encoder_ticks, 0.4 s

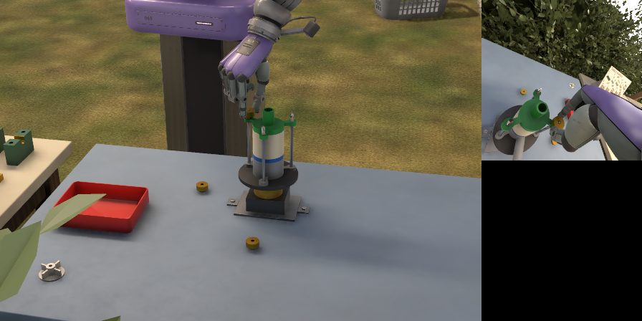R joints -45 90 74 -34 -79 73, 546 361 1001, -2 0 -100, 91 -41 -1, 3, tips 17 30 122, 16 63 122, 7 33 78, -8 29 70, -17 30 61. Torso joints 702. Base. Camera 1735 777 1561, -83 -30 -47, -33 94 -2
1536,3074,74,1656,1154,2874,3,17,30,122,16,63,122,7,33,78,-8,29,70,-17,30,61,702,0,0,2048

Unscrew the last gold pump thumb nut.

1644,3074,22,2000,1430,2133,0,16,51,114,19,44,117,7,31,73,-8,29,64,-16,30,58,702,0,0,2048
